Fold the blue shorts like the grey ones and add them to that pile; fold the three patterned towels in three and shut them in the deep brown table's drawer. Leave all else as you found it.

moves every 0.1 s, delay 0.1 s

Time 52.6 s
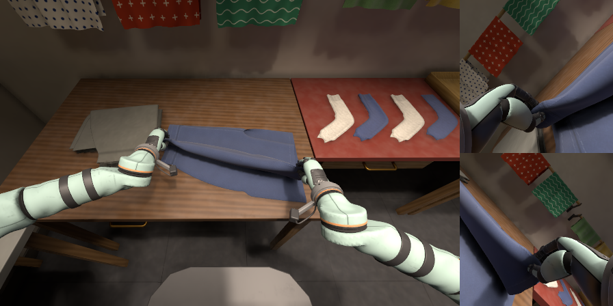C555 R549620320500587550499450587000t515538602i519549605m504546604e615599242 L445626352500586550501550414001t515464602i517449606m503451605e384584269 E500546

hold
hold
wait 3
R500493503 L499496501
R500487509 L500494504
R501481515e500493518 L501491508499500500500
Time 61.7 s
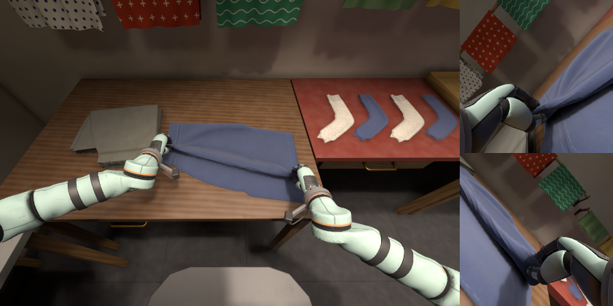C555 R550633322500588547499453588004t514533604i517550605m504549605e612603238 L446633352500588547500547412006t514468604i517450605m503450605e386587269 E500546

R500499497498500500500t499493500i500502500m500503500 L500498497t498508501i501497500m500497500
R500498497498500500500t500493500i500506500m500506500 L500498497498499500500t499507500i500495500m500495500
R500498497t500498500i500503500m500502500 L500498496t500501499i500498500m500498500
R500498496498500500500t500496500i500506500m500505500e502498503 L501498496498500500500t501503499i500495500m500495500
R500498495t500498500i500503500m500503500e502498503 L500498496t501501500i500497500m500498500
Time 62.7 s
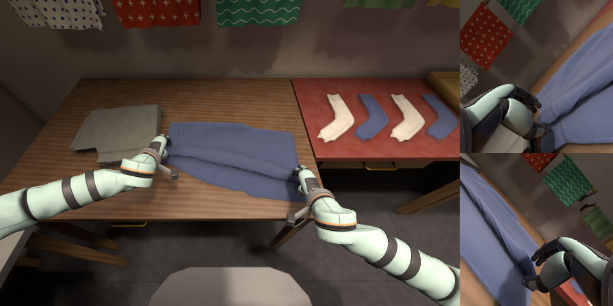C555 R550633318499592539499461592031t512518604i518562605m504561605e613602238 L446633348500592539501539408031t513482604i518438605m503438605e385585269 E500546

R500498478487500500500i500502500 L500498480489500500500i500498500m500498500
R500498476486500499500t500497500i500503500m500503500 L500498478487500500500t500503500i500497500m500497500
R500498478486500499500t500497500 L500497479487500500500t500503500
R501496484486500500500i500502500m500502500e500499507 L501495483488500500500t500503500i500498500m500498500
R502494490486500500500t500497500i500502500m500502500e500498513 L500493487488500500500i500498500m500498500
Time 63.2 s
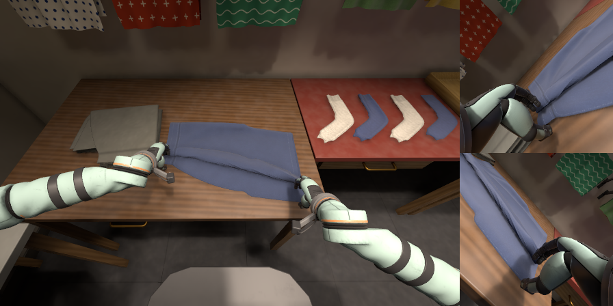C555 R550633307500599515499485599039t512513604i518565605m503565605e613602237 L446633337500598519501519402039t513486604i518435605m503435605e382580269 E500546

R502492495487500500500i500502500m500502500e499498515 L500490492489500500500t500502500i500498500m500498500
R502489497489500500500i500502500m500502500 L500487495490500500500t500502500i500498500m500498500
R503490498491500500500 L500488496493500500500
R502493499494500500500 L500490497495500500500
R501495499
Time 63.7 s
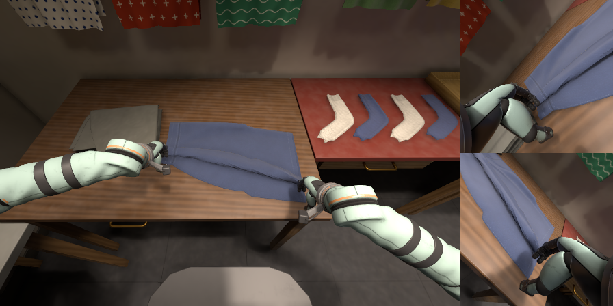C555 R551629304500600495499505600044t512511604i518568605m503568605e614600243 L446628333500600502501502400044t512489604i518432605m503432605e381574272 E500546

hold
hold
L500498499
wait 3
L501499500
hold
L500499499
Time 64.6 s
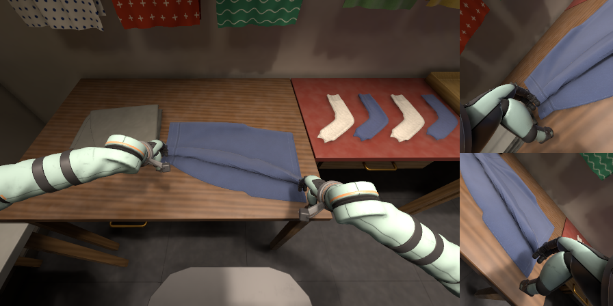C555 R551628304500600494499506600044t512511604i518568605m503568605e614600245 L446627333500600500501500400044t512489604i518432605m503432605e381573273 E500546

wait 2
R498497505500499500500m500499500 L503497502500501500500t500499500m500501500
R496494512500498500500t501502500i500498500m500498500 L506495505500502500500t500498500i500502500m500502500
R493492519501497500500t501507500i500496500 L510494510500504500500t501492500i500505500
R490491524502496500500t500502500i500498500m500498500 L513493513500505500500t500498500i500502500m500502500
R489492526502495500500t500506500i500496500m500498500 L514493514500505500500t500494500i500503500m500503500
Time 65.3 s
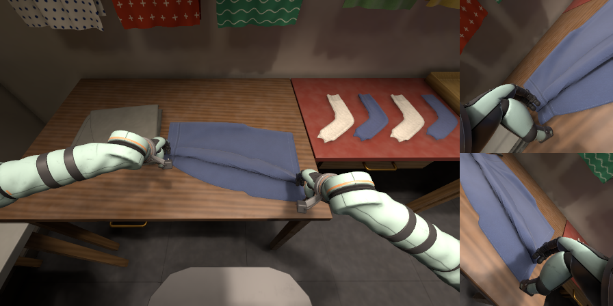C555 R549627309500600494496506600041t513513604i518566605m503567605e612600250 L449626336500600500497500400041t513487604i518434605m503434605e383573276 E500546

R488493525502495501500t501515497i500490498m500494499 L515494514500505500500t501485497i500510499m500507499
R488494524502495501500t500502500i500497500m500496500 L516495513501505500500t500500501i500501500m500501500
R488495524502495500500t501508498i500494499m500496499 L516496513501505500500t501491498i500507499m500504499
R488496524502496500500t499495501i500501501m500499500 L517497514500505500500t499505501i500499500m500501500e515499514
R487497524502496501500t500502500i500498500 L517497514500504500500t500501500i500501500m500502500e515499514
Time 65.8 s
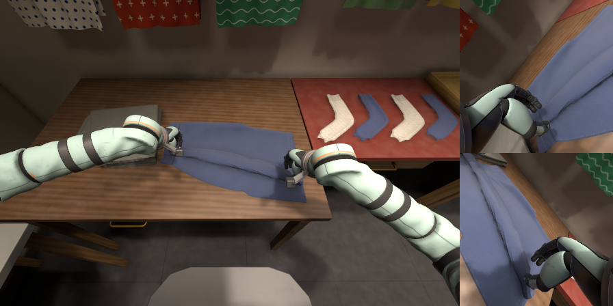C555 R543624323501600497487503599026t513522604i518560605m503561605e606599262 L457624344500600500488500401027t513479604i518440605m503438605e390574282 E500546

R487498523502495501500t501513497i499492498m500496499 L517497514501504500500t499500500m500500501
R487499523502495500500t500501501i500498501m500496501 L518498515501505499500t501489497i500506499m500503499
R486499524502495500500i500500501 L520500516500506499500t500499500i500503500m500504500
R483501525502494500500t500500501i500500501m500500501 L522502517500506500500t501494499i500504499m500503499
R482506525501494500500t501515495i500490497m500495498 L525505518501506500500t499504502i500498501m500501501
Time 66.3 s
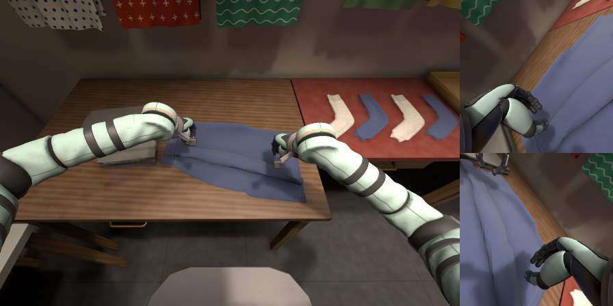C555 R535624337500600499478501597018t513526604i518556605m503558605e599599272 L467624353500600499478499402017t513473603i518444604m503441605e399574290 E500546

R482509525500494501500t500501500i500497500m500495500 L526509518501506500500t500500501i500502501m500504500
R485512520501494501500t500503499i500497499m500497499 L521512515501506500500
R489514514501494500500t499492503i500503502m500501501 L515514510501505500500i500502500m500502500
R494515506501496500500t500500501i500499500m500499500 L508515505501504500500t501490497i500506498m500503499
R497516500t501511497i500492498m500496499 L502516500t500499500i500501500m500501500
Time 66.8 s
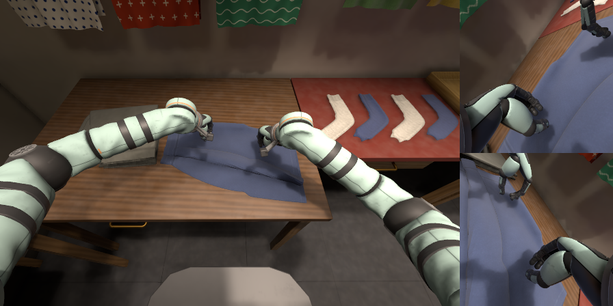C555 R527630349501600499466501594010t513530603i518551604m503554604e590598279 L479630362500600500468500405016t513475604i518446605m503446605e412577295 E500546

R500515498t500501500i500499500m500499500 L500514498t500493498i500505499m500502499
R501511498t500495501i500503501 L500511498t501485494i499511496m500505498
R500505498t499491502m500501501 L500506498t499504502i500499501m500500501
Lt499507502
hold
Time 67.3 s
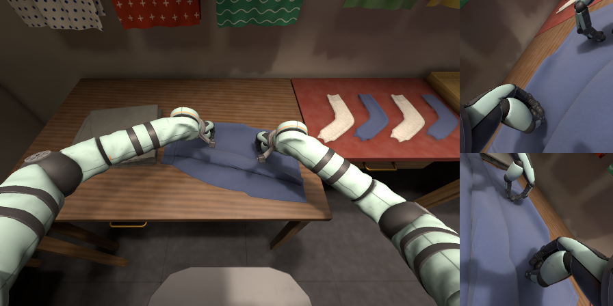C555 R526638350500600500465500594011t513528604i518552605m503553605e589600277 L480638362500600500466500406000t513464601i517454603m503450604e414581294 E500546

Lt500505501
Li500499500
R499499497 L499498497
R498499493 L498498493
R498498489 L498498489
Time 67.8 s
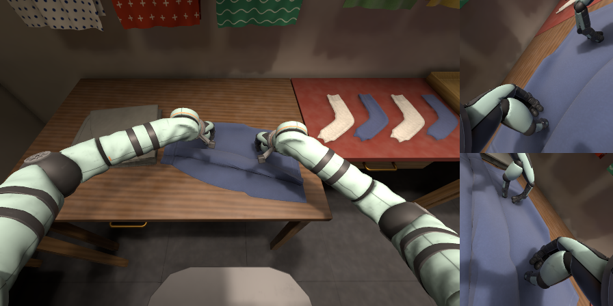C555 R526638349500600500465500594014t513526604i518553605m503553605e589601277 L479638362500600500466500406014t513474604i518447606m503447605e414581294 E500546

R497498486 L497498486
R496498484 L497498485
R496498484 L497498484
R496498485 L497498484
R497498485 L496498485e491498496
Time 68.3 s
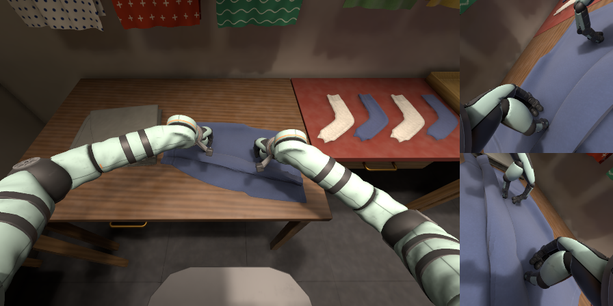C555 R524637342500600501465500594014t513526604i518553605m503553605e590603274 L478638355500600500466500406014t513474604i518447605m503447605e409582291 E500546

R496498485 L497498484
R497498485 L497498485
R497498486 L497498486
R497498488 L497497488
R498498491 L497498491
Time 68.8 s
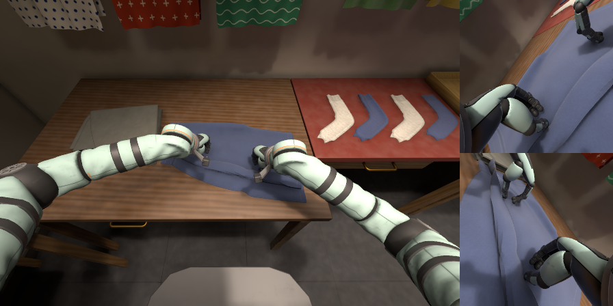C555 R522637335500600501465500594014t513526604i518553605m503553605e591605270 L476637347500600501466500406014t513474604i518447605m503447605e404583288 E500546

R499498494 L498498494
R499498496 L500498496
hold
hold
hold
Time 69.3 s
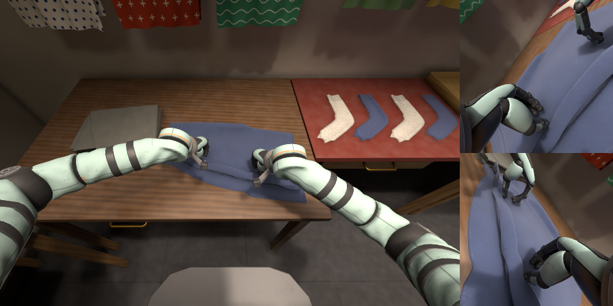C555 R522637332500600500465500594014t513526604i518553605m503553605e591606269 L475637344500600500466500406014t513474604i518447605m503447605e402583287 E500546

R499498496 L499498496
R498498491 L498498491
R497498486 L497498486
R497498482 L496498482
R496498480 L496497481
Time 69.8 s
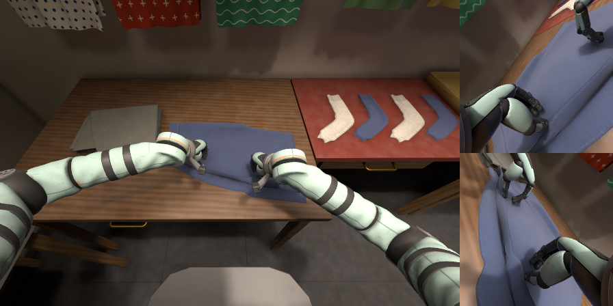C555 R521637328500600500465500594014t513526604i518553605m503553605e591607267 L474637340500600500466500406014t513474604i518447605m503447605e400583286 E500546

R496497481 L496497481
R496497481499500500500 L496497480
R496497481498500500500 L496497480
R496497480498500500500e500503496 L497497479
R496496480497500500500 L497496479
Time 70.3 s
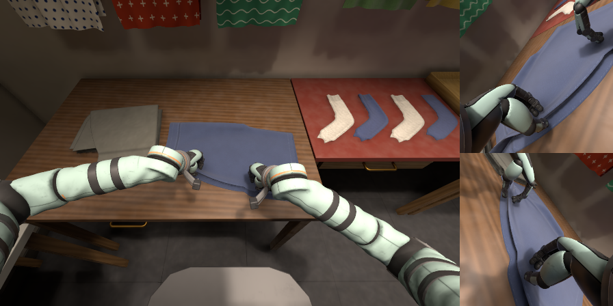C555 R518636317500600499465501594014t513526604i518553605m503553605e590610262 L472636329500600501466500406014t513474604i518447605m503447605e395584281 E500546

R497496483497500500500 L496496481
R499495486497500500500t500497500i500503500m500503500 L495495484t500502500i500498500m500498500e492495495
R502494490496500500500 L493493488498500500500
R505491494496500500500 L493491491497500500500t500502500i500498500m500498500
R509489495495500500500t500496500i500503500m500503500 L492488493496500500500t500504500i500496500m500496500
